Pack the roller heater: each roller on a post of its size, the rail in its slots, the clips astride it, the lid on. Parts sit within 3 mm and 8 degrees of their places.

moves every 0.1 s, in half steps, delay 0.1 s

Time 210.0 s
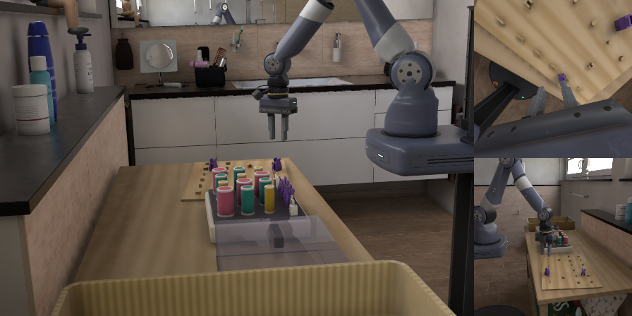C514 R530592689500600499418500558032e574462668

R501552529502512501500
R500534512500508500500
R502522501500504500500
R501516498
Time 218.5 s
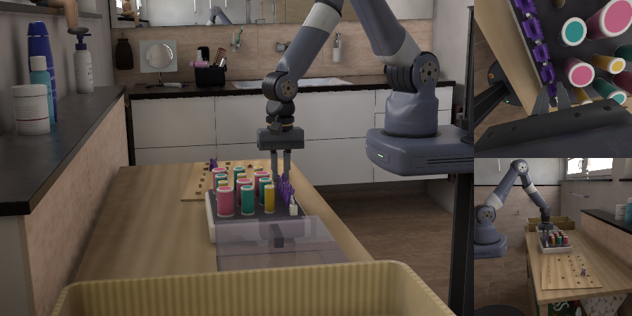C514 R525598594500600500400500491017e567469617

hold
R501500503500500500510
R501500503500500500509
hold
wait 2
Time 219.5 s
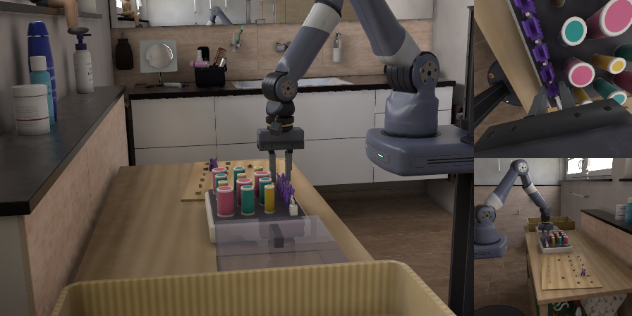C514 R525598594500600500400500491026e567469617

R502480501
R501458503500502500500
R496438514500506500500
R487432532500508500506
R476448563500510500500
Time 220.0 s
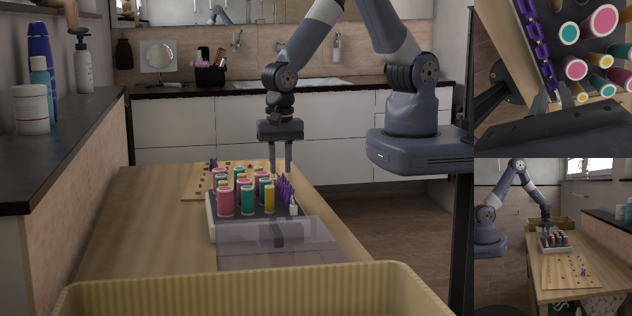C514 R525590595500600500400500493026e571465620

R466474587500512500500
R459490597500512500500
R456492602500512500500
R457496601502510501500
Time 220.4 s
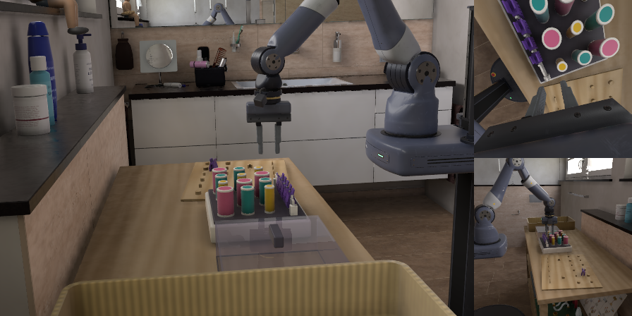C514 R517583611500600499400500501032e572462630

R456498602502512501500
R457498601500512500500
R457498601500512500500
R458500599502510501500
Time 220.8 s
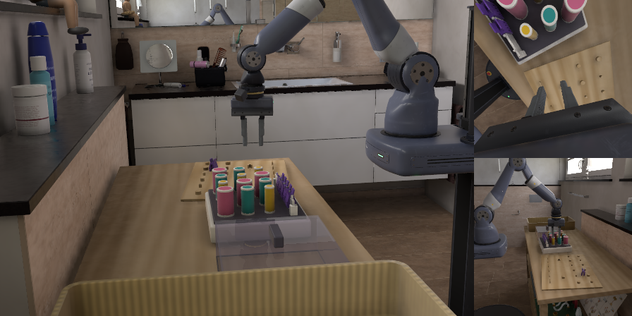C514 R508582633500600499400500510032e568463641

R459500602502512501500
R459500602502512501500
R457500601500512500500
R457502601500512500500
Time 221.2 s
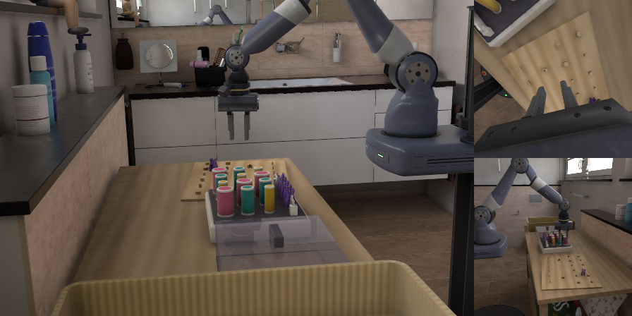C514 R499582655500600500402500518032e562467651

R459506597502512501500
R458510599502512501500
R458516599502512501500
R459526597500510500500
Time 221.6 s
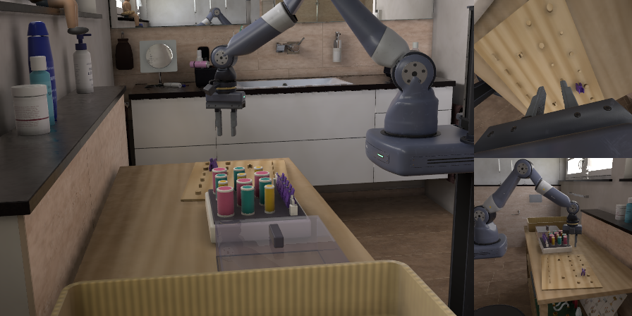C514 R489584676500600500404500527032e556475662

R461536591500510500500
R468552576502512501500
R475562560502510501500
R485556536502508501500
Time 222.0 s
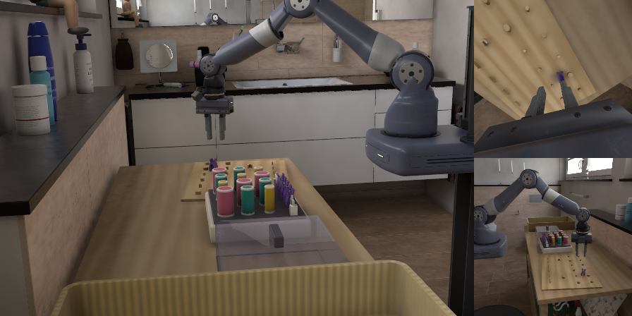C514 R481592696500600499406501535032e548488672

R494544517502506501500
R501526503
R501516498500502500500
R501510498
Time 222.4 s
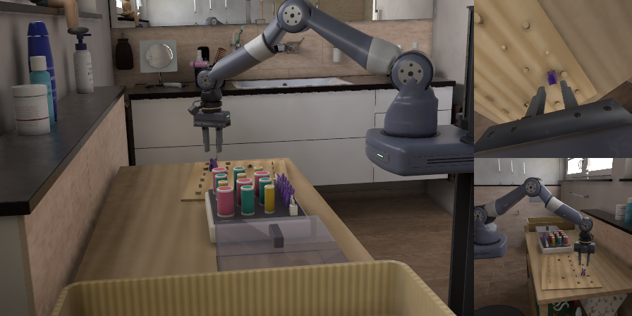C514 R478602701500600500408500539032e545497676

R501510498
R503506499
hold
hold
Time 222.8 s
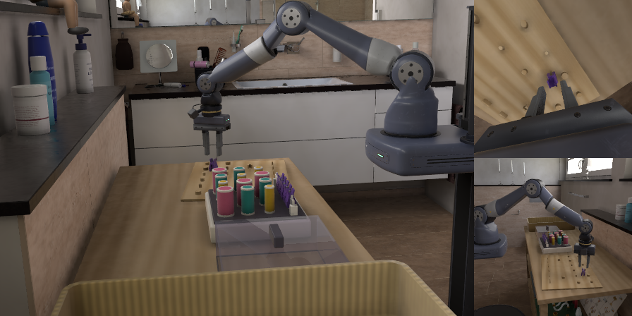C514 R478604701501600500408501540032e544498676

hold
hold
hold
R502498497
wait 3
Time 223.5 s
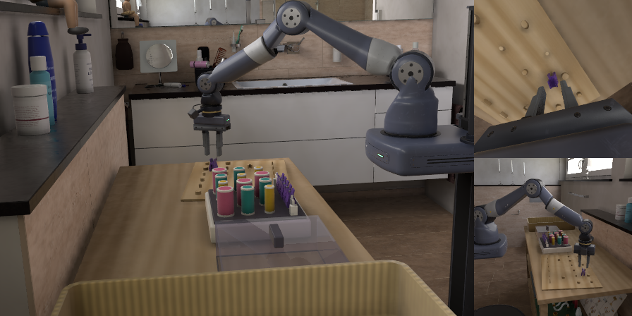C514 R478604701501600500408500540032e544498676

R503500499
R502504497
R502508497499502502500
R500508496
R501508498
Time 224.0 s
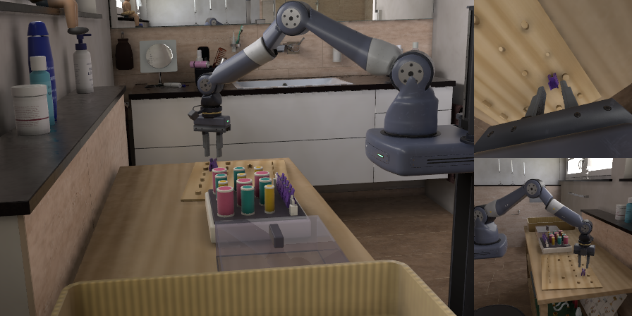C514 R478606700500600500408500540032e544499676

R501510498
R503510499
R503510499
R503510499
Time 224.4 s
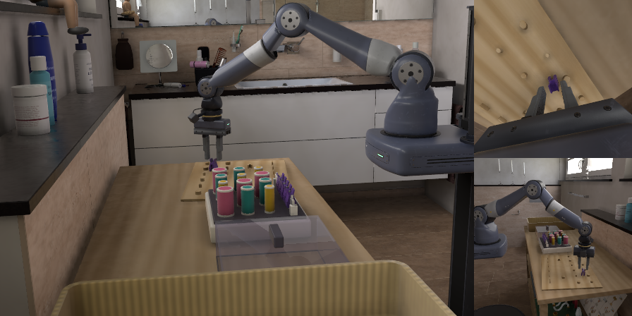C514 R478608700500600500409500540032e543500676

R502510501
R502510501
R500508500
R501504498
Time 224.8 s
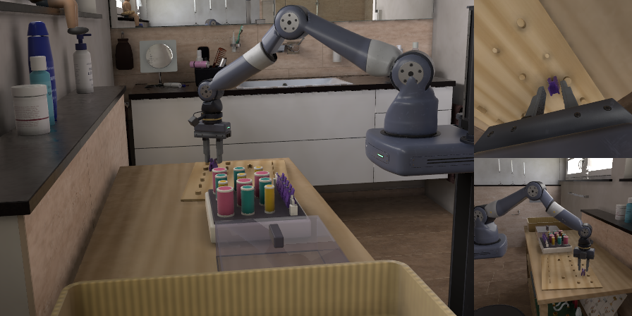C514 R478611700500600499409500540032e543501676

hold
R503498499
R502496501502500501481
hold
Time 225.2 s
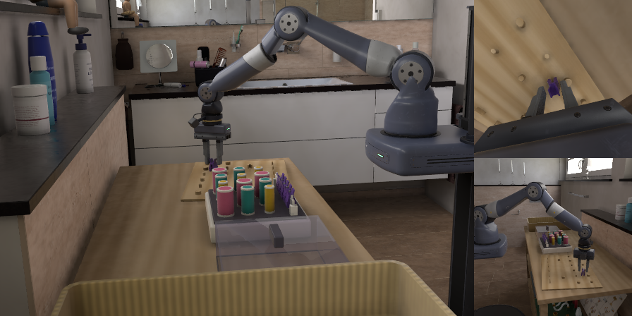C514 R478611700500600499409500540032e542502676

hold
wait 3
R503498499500500500495
hold
hold
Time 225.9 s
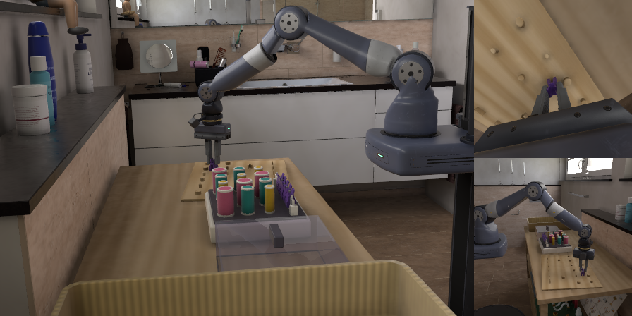C514 R478611700500600500409500540017e542502676

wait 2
R501480498
R502456497500498500500
R508432486500494500500
R517418473500490500500
R525418452500488500500
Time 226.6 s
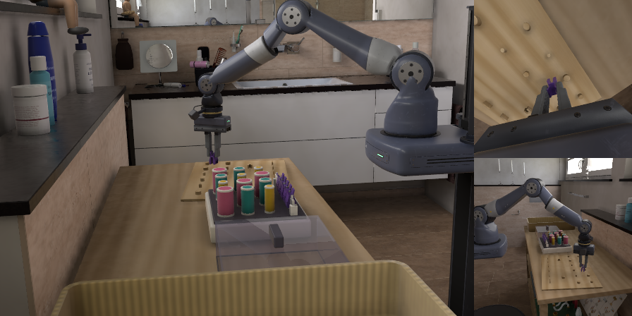C514 R479603699500600500408500539017e545496675

R533430434498486499500
R539444416498486499500
R544458409500486500500
R547472404500486500500
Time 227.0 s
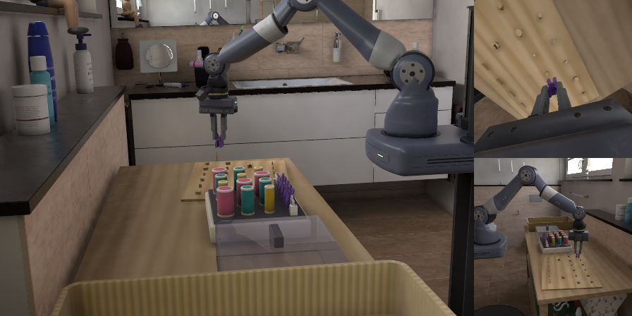C514 R485588685499600500404500529017e552480666

R547482407498488499500
R547488404498488499500
R548492403500486500500
R548496403500486500500
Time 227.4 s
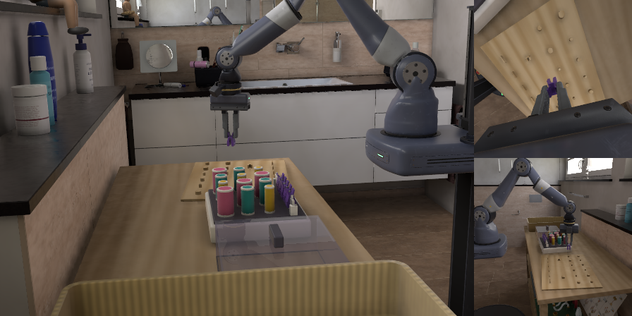C514 R495583665500600500402500520017e560470655

R548498403498488499500
R547500404498488499500
R548500403500486500500
R547500404500486500500
